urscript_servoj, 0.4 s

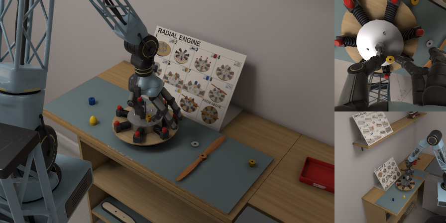R joints -6 20 -27 131 14 29 62, 524 -157 1015, 5 -5 -100, -6 -100 5, 19, tips 0 -23 176, 30 104 172, 0 20 178, -30 106 171. Torso joints 560. Base. Camera -526 -553 1844, 77 24 -59, 31 -95 1
servoj([-0.1060, 0.3463, -0.4653, 2.2777, 0.2461, 0.5041, 1.0902])
rq_move(223)
set_thumb([0.000, -0.023, 0.176])
set_index([0.030, 0.104, 0.172])
set_middle([0.000, 0.020, 0.178])
set_ring([-0.030, 0.106, 0.171])
set_torso([0.560])
set_base([0.000, 0.000, 0.0000])

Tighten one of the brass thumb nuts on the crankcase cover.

servoj([0.0533, 0.3265, -0.2816, 2.2777, 0.1106, 0.4929, 0.4866])
rq_move(214)
set_thumb([0.000, -0.027, 0.176])
set_index([0.030, 0.102, 0.173])
set_middle([0.000, 0.022, 0.178])
set_ring([-0.030, 0.104, 0.172])
